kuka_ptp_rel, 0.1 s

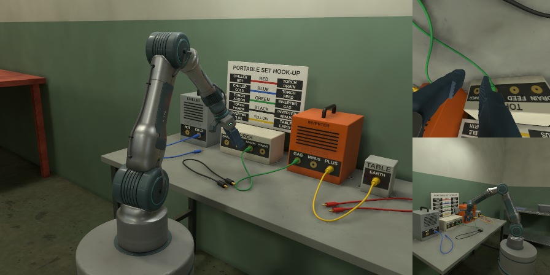R joints -4 17 108 -35 36 70, 619 -43 969, 41 -31 -86, 65 76 3, 33. Torso joints 62. Base. Camera -656 -577 1405, 84 45 -29, 48 -88 2

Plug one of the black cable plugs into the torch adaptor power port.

PTP_REL {A1 -0.73, A2 -0.21, A3 0.44, A4 -1.29, A5 2.00, A6 5.16}
